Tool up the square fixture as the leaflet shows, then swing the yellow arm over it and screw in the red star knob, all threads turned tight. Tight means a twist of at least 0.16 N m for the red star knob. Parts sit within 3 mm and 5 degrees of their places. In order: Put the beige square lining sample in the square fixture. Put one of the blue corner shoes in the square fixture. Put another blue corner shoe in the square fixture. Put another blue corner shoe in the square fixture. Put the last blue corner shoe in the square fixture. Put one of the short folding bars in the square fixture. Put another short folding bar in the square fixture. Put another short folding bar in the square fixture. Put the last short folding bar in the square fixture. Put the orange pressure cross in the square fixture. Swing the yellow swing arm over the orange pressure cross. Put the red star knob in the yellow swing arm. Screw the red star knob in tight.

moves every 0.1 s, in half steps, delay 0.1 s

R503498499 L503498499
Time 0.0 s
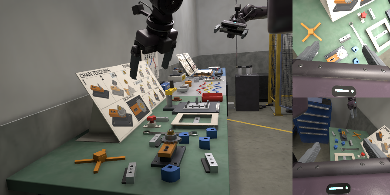C511 R592488526452527416413470540110e705463580 L501516429476584549579487560110e566397383

R502500505500502500500 L508500502
R497504517503506499500 L518502505500504500496
R491506534504514497500 L534508512499508502500
R484510553505522496500 L551512519499510502490
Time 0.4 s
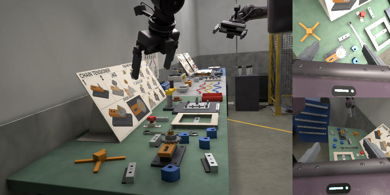C511 R590489531446530421416471546110e706461580 L507517431478584549581488557100e567397383

R479516575506528494500 L567518528499514502500
R473520595508536490500 L579524539497518501494
R472524604509542489500 L583528548497522501500
R475526607509546489500 L583532557496526503492
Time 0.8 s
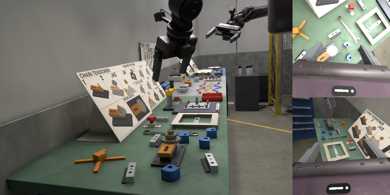C511 R584494553429539441430474567110e709451579 L523523441484585550589490544087e566397384

R480528610508552486500 L573534566498528503500
R489530611507556483500 L563538572499528502493
R502532608503558481500 L545538580498528503500e433560497
R512532603502558480500 L527538588498530503493e427580496
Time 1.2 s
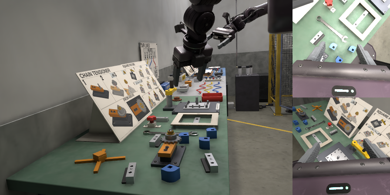C511 R582500575418549471456478587110e709439578 L535531456492586551596493527079e554406383

R520528584501552482500 L513534580497526501500
R524522559501544487500 L501526564499520502500
R528518545500536488500 L498520554500516504500e469594483
R528516541499532490500 L498516549499516502493e474600485
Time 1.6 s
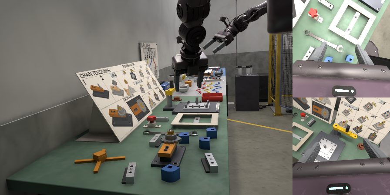C511 R586506590419559499486481597110e710432576 L536538472499586551599495510072e543426381

R525516532498530492500 L496514541499512502500e472570505
R525514525498526492500 L494512536499510502500e465518533
R526512523498522492500 L496510537501510503500e460482560
R528512524497522494500 L498512540501512503500e457470577
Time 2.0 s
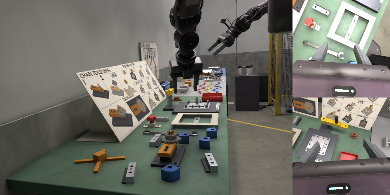C511 R591509597424564514505483599110e710429575 L534541480503587550600496501065e536433387

R531514526495526493500 L497514542499512502493e459472582
R550520530492538489500 L495522559499518502500e456484604
R573528534490552485500 L492530580501524503493
R586530530489556487500 L491534586501526503500
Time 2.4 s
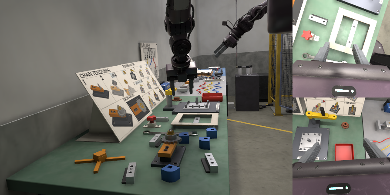C511 R602514604437571531532488594110e710424573 L533547494508587548599498487051e526430409

R590528523488552489500 L489534581501524503497e479500628
R598526513487550490500 L492532560501518503500e497482638
R605526504484552491500 L496518528e505482590
R577518497490536494500 Le504494530
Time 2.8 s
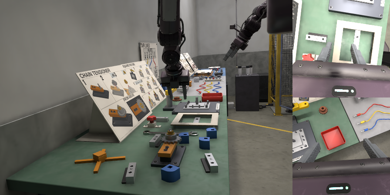C511 R626521608460580545569494572110e711415568 L531553508514587547597499474048e524428434

R533504493497514498500 L499498493502500501500
hold
hold
hold
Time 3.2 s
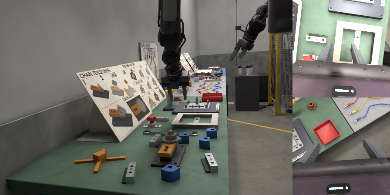C511 R628521607461580546571494570110e711414566 L531553507513587547597499474048e524428435

hold
L502498497
L503496495
hold
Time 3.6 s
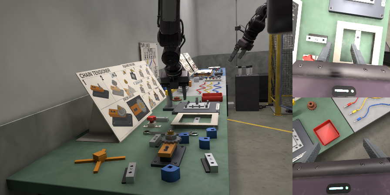C511 R628521608461580545571494571110e711414566 L531553507513587547597499474048e524427435

hold
L499500497
hold
L503498495500498500500
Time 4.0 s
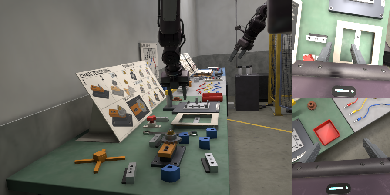C511 R627521608461580545571494571110e711414567 L531553507513587547597499474048e524427434

L505494487500494500500e498500483
L509488475502488501500e497502460
L514480462502482501500e500498443
L516472447498474503500e506488435
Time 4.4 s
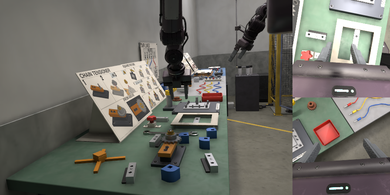C511 R627521608461580545571494571110e711414567 L533551502509587548599500483048e524427426

R502498497 L514464430496462507500e516476426
L510458416493454512500
L502450410492446514500
L488448411493444512500
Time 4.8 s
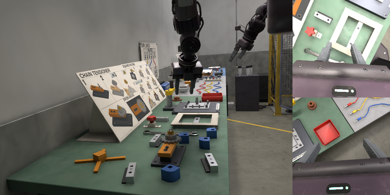C511 R628521608461580545571494571110e711414566 L535541485486589544598508517048e530421408

L471448416497446505500
L456448423504448497500e556470419
L446452433508452493500e561464431
L438454443511456492500e559462451
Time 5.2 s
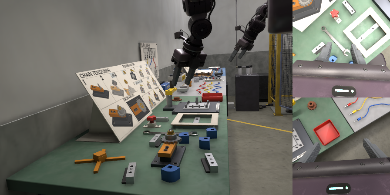C511 R627521608461580545571494571110e711414567 L526530469470588537584506553048e542414390

L436458451509460496500e550462473
L440464460506466497500e535470487
L451474473503474499500e519482495
L462482481502482501500e509492500
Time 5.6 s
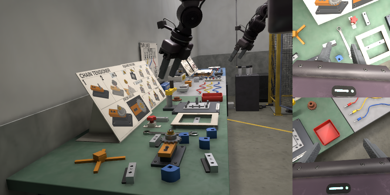C511 R628522608461580545571494571110e711414567 L513522460463587533567500575048e551408385

L472486484500488500500e506492501
L480488487500490500500e503494502
L490492492
hold
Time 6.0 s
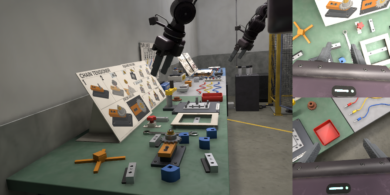C511 R627521608461580545571494571110e711414567 L509520458461587531562500578048e552406385

hold
hold
B500503503
B499511510
B497522520
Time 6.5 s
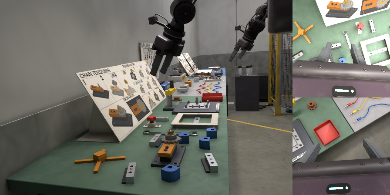C511 R625522607460580545570495572110e708414566 L508520456461587530561500579048e552406382

B496534531
B495544540
B493550546
B492554550
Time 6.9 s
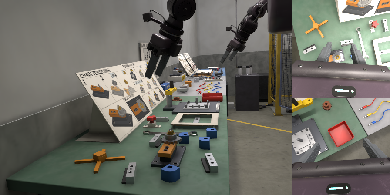C511 R598521586456580540561494579110e687414557 L500520423458587526551500586048e553406356

B492556551
B492555550
B493550547
B494544542
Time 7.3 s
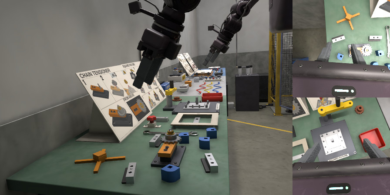C511 R568521556450580533548494588110e660414540 L496520379454587519538499593048e559406322

B495537534
B497527525
B498515514
hold
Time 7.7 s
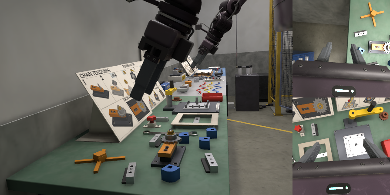C511 R554521538448580529541494591110e647414531 L497521356453587516530499595048e564406305

hold
hold
L501500498
hold
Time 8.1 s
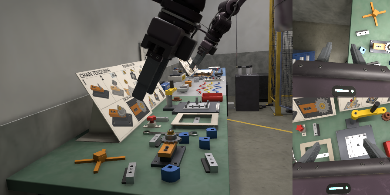C511 R555522540447580528541495591110e647414531 L498520359453587515530500595048e564406305

hold
hold
hold
hold
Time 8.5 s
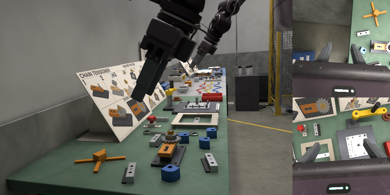C511 R555521539448580529541494591110e647414531 L497520357453587515530500595048e564406305

R503510499500500500496
R500520491498498499485
R501536482497496498500
R499552477497496498468
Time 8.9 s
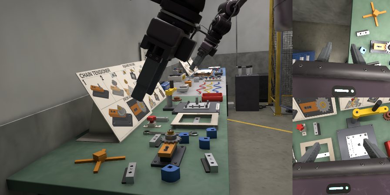C511 R555525538448581527540495592109e646418533 L497520358453587515530500595048e564406305

R499570470497494498500
R499584465495492497473
R497590464495492497500
R498588462495492497486
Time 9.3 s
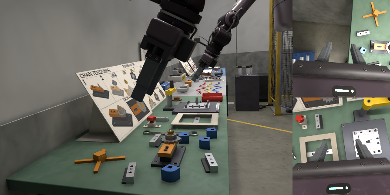C511 R554544530448583521534498594061e643436540 L497520357453587515530500595048e564406305

R501580466495494497500
R499570472495496497500
R499556481497496498500
R501544489
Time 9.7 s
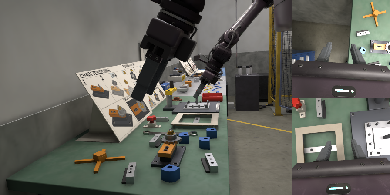C511 R553560524450585516530500595050e643453541 L497520357453587515530500595048e564406305

R502530497
R503516499500500500497
R503506499
hold
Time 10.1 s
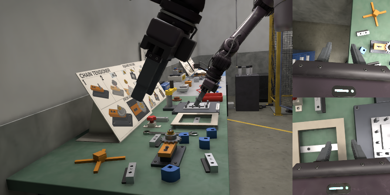C511 R553565524450585516530500595050e643458541 L497520357453587515530500595048e564406305

hold
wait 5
R503498499
hold
hold
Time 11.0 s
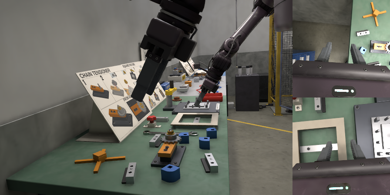C511 R553565524450585516530500595047e643458541 L497520357453587515530500595048e564406305

hold
R501504498
R501512498
R501524498
R500532500
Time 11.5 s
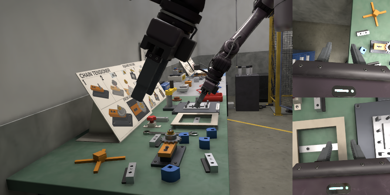C511 R553568524450585516530500595047e643461540 L497520357453587515530500595048e564406305

R501534498
R503530499
R503520499
R503512499
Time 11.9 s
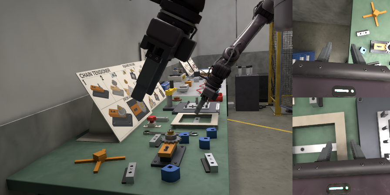C511 R553575524450585516530500595047e643467539 L497520357453587515530500595048e564406305

hold
R501500498
R501498498502500501467
hold
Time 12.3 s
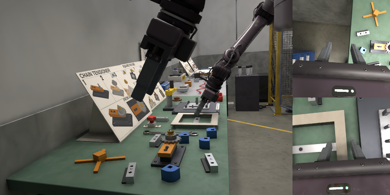C511 R553576524450585516530500595047e643468539 L497520357453587515530500595048e564406305

hold
hold
hold
hold
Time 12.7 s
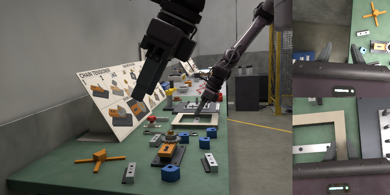C511 R553576524450585516530500595026e643468539 L497520357453587515530500595048e564406305

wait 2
R502490501
R503476499
R507458499500504500500
R520446502500512500500
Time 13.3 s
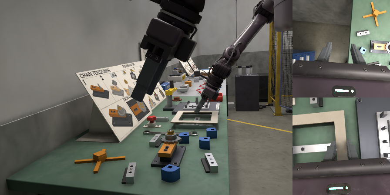C511 R554569524450585518533500594026e643463540 L497520358453587515530500595048e564406305

R551452503498530499500
R578462509500548500500
R583476516500558500500
R573484525500562500500
